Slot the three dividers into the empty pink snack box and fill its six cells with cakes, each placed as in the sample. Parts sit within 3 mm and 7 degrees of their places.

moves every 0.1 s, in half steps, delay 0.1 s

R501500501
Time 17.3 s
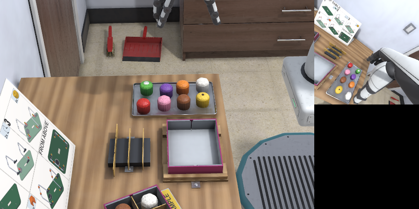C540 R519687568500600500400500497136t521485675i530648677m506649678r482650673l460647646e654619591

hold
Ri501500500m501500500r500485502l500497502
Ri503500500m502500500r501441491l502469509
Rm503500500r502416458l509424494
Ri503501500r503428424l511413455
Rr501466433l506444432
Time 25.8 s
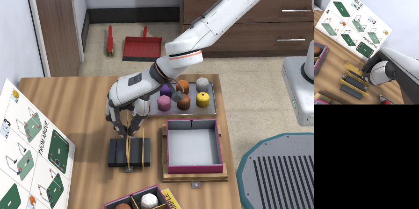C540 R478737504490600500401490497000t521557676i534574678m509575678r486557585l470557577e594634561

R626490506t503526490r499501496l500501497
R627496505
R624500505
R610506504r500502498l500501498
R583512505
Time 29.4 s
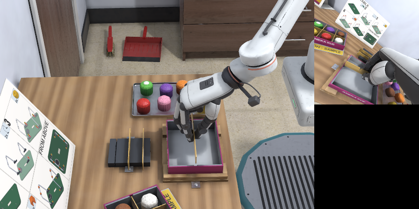C540 R522742505491600500400491499000t521558676i534575679m509576678r485561579l469559572e620621571

hold
R500498503
R500498503
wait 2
R500506503496502501500
R501514504493502501500
R501522504490500501500
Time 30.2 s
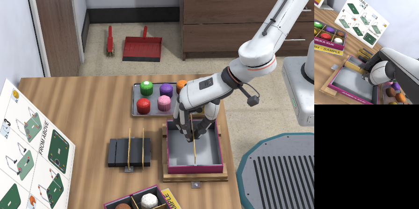C540 R522743506490600498400490500000t521558676i534575679m509576678r485561579l469559572e620621571

R501524504489500500500
R501524504490500501500
R503524506493500501500
R503526503494500500500
R501524501
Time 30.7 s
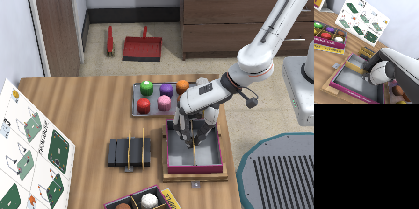C540 R522750506490599490400490501000t521558676i534575679m509576678r485561579l469559572e618622570

R501522501
R501518501t505525491
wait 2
R501502501
hold
Rt504519494i497490496m499491496
Rt501506498i499496499m500497499
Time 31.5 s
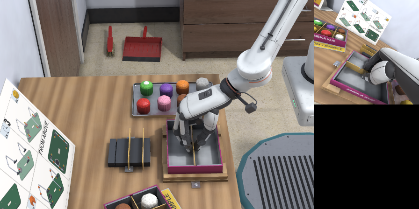C540 R522755506491599489400491501000t521558677i534576679m509576678r485561579l469559572e616623568

Rt500499500i500501500m500501500
Rt500499500i500501500
Rt500498500i500502500m500502500
Rt500497500i500502500m500502500
Rt500493500i500509501m500506500r500499502l500499502
Rt500489500i500508499m500509500
Rt500488500i500505499m500510500r500497508l501497507
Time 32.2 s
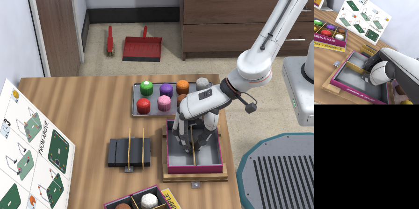C540 R522755506491599489400491501001t521556676i534580679m509579678r485561580l469559572e616623568

Rt500488501m500506500r500498506l501498505
R503500503t500490502m500499500r501496506l501498508
R503488503t500491502m500496500r501498505
R500472503l501500505
R491450503503500500500t500500501r500500503
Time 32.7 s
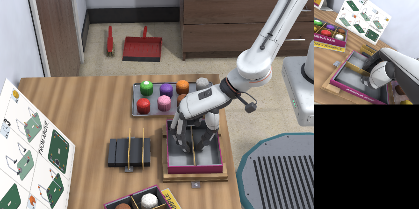C540 R522754506491599489400491501020t521544676i534585678m509586678r486556589l469556582e616622569

R479438503t500505500r499501502l501500502
R442442508504498499500t500506500r499501502
R406454513506498500500r500501502
R386470515506498500500
R381484515506498500500t500501500
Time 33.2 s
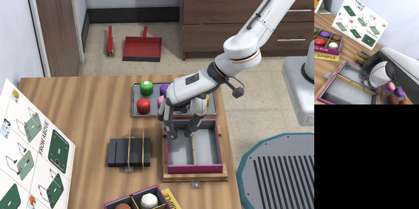C540 R510741507491599492400491500016t521547677i534585678m509584678r486557593l470556585e616622571

R382496517506498500500
R388502517506500503500
R413510512506500503500
R439516510506498503500
R466520507
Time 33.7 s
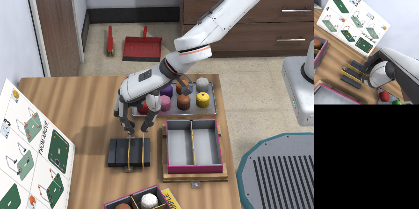C540 R480740511493600498400493498015t521548677i534585678m509585678r486557594l470556585e597631564

R487520504503500503500
R499512501
hold
hold
hold
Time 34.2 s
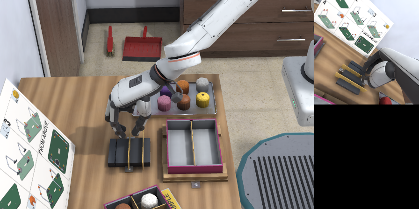C540 R476745511492600501400492497015t521548677i534585678m509585678r486557594l470556585e593634563

hold
hold
R503498500
hold
hold
hold
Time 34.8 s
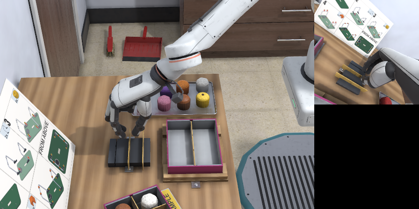C540 R476745511492600501400492497015t521548677i534585678m509585678r486557594l470556585e593634563

R503506500
R503516500
R501524501
R501526501
R503524503
R503516503
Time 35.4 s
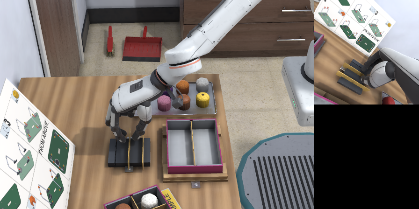C540 R476750511492600501400492497015t521548677i534585678m509585678r486557594l470556585e591635561

R501506501
hold
hold
hold
Rt500506499i500494499m500495500
hold
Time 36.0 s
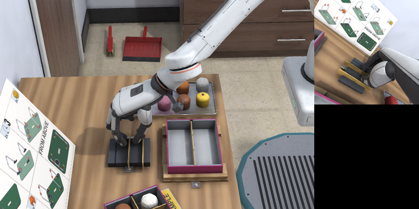C540 R476752511492600500400492497015t521548677i534585678m509584678r486557594l470556585e590636561

Rt500506500i499495500m500495500
Rt500504500i499496500m500495500
Rt500503500i500496500m500495500
Rt500504500i500495500m500495500
R501492501t500501500i500499500m500499500
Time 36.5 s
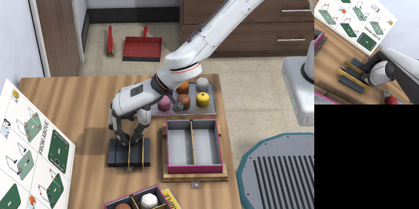C540 R476752511492600500400492497000t522555677i534577678m509576678r486557594l470556585e590636561

R501484501t501509497i499497499m499497498r500500498l500500498
R501470501t502519493i498493497m499492496r500500496l500500496
R501456501t502525490i497490495m499489494l501500496
R513448499499508501500t502523491r500500496l501501496
R536448494500522500500t502523491i498489495m499488494r500500496l501501496
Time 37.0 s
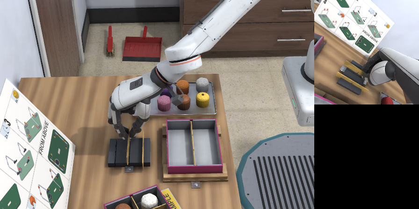C540 R476745511491600500400491498000t522558676i533576678m509575678r486557590l470556581e592634562

R554456488500536500500r500500496
R564468484500548500500i498488496r499501496l500501497
R570480481501556499500r499501496l500501497
R574486480501560499500
R576492482503560497500r500501496l500501497
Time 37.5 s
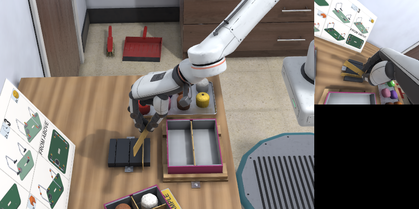C540 R491736507491600503408491537000t522558676i534576678m509575677r486557584l470558576e601631559

R574494483503558497500
R574498480503558497500
R574500480503558497500r500502499l500501498
R573502482502558496500
R573504482500558497500
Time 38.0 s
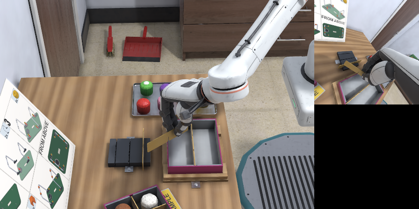C540 R511735502493600507441490580000t522558676i534575678m509575677r486559580l469559573e602635548

R571506483500560497500r499502499
R567510484500560497500
R551516488502552496500
R533522494502542496500
R514520501500528497500
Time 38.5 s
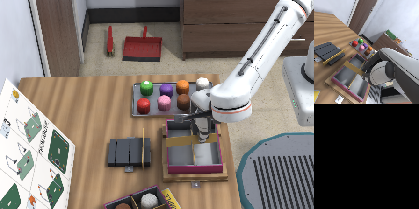C540 R527737498498600509488490599000t522558676i534575678m509575677r486561579l469559572e599644538

R506510503500514497500
hold
hold
hold
R501506501499500501500
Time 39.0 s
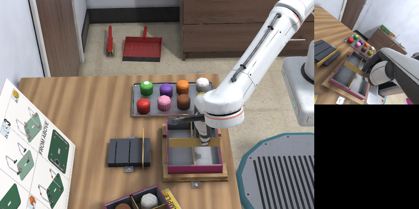C540 R528739498500600510497490599000t522558676i534575678m509575677r486561579l469559572e596647536

R501514501499498501500
R501518501499498501500
R501520504500498503500
R501522504500498503500
R501522501
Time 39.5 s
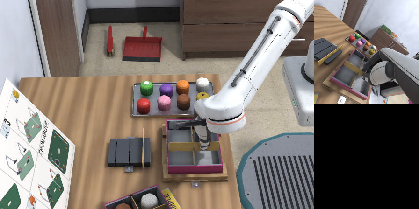C540 R528744498499600509496491599000t522558676i534575678m509575677r486561579l469559572e596648536

R501522501
R503522503
R503518503
R501514501
R500508500
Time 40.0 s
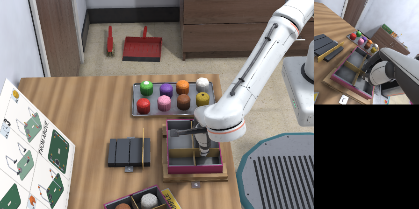C540 R528751498498600509496491599000t522558676i534575678m509575677r486561579l469559572e595649535

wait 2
Rt502517494i498491497m499492496
Rt501506498i499497499m500497499
Rt500499500i500501500m500501500
Rt500499500i500501500m500501500
Rt500499500i500502500m500502500
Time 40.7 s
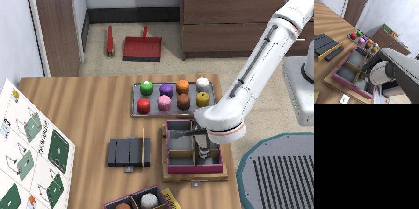C540 R528751498498600509496491599000t522557676i534576678m509576678r486561579l469559572e595650534

Rt500498500i500502500m500502500
Rt500494500i500506500m500507500r500499502l500499502
Rt500493500i500506500m500507500
Rt500495500i500505500r500497508l501497507
Rr500498505l501498504
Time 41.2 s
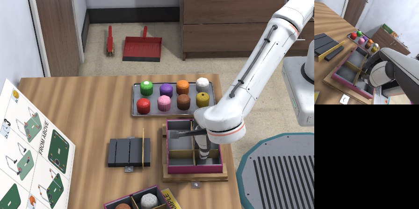C540 R528751498498600509496491599010t521551676i534582678m509583678r486560581l468559573e595650534

R503494503r500496506l501498508
R503482503r500497505
R500468503499496501500l501499506
R490454504499484501500r500500503
R480450508500468500500r500501502
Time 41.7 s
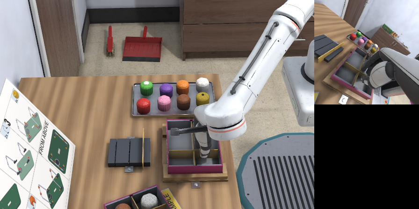C540 R528748498498600509494491599014t522549676i534584678m509585678r486555590l469556583e596648535

R464460514501456499500r500501502
R450474519500448500500r500501502
R442484523500444500500r500501502
R442488523501444501500r500501501
R441492522500444503500
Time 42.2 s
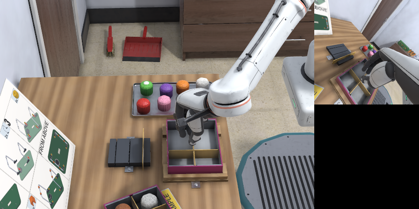C540 R517739502496600507454492588014t522549676i534584678m509585678r486556593l469555584e600639544

R441496522499444501500
R438498525499444501500
R440498523500444503500
R441500522500444503500
R440504523497444503500
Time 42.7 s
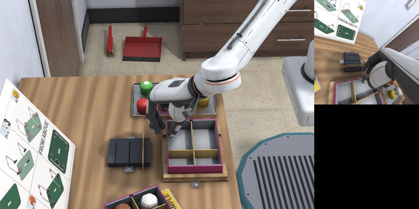C540 R500739507494600505415492553014t522549676i534584678m509585678r486557594l470555584e602632555

R444510522497446503500
R451514521497446503500
R468520516498454504500
R486520508498466504500
R497512503499482501500
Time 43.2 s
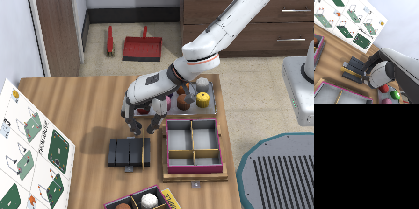C540 R486743511492600502400492505014t522549676i534584678m509585678r486557594l470555584e600630563

hold
R501498504499500501500
hold
R501498501
hold
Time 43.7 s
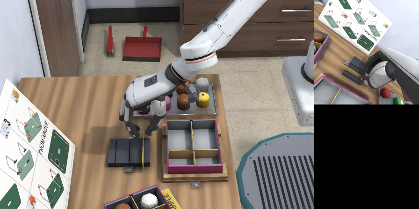C540 R486744512491600500400491497014t522549676i534584678m509585678r486557594l470555584e599630564

R503506500
R501516501
R501526501
R503528503
R503524503
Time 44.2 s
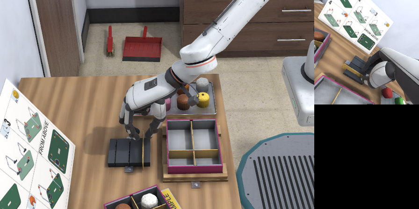C540 R485748511491600500400491497014t522549676i534584678m509585678r486557594l470555584e598631563

R501516501
hold
hold
hold
R501498501
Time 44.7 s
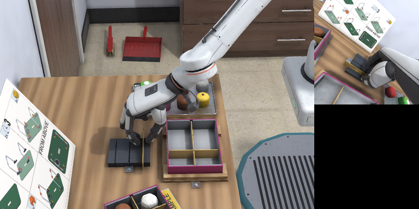C540 R486752511491600500400491497014t522549676i534584678m509585678r486557594l470555584e596632562

Rt500502500i500497500m500497500
Rt500504500i500495500m500495500
Ri500495500m500495500
Rt500504500i500495500m500495500
Rt500503500i500495500m500495500
Rt500503500i500495500m500495500
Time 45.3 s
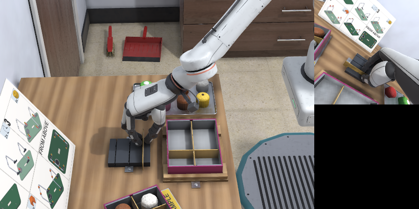C540 R486752511491600500400491497003t522553676i534578678m509578678r486557594l470555584e596632562

Rt500504500i500496500m500496500
Rt499500500i500499500m500499500
Rt501509497i499496498m499496498r500500498l501500498
Rt502518493i497491496m499492495r500500496l501501496
Rt503524491i497489495m499489494r500500496
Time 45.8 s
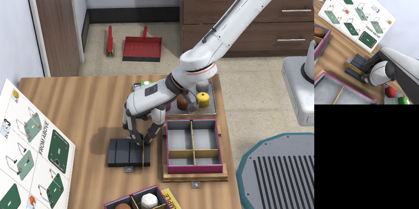C540 R486752511491600500400491497000t522555676i534575678m509575678r486557593l470555584e596632562

R501488501r500500496l501501496
R501476501i497488495m499489494r500500496l501501496
R501462501t502522491r500500496
R504454502r500501496l500501497
R515448502500512500500m499489495r500501496l500501497
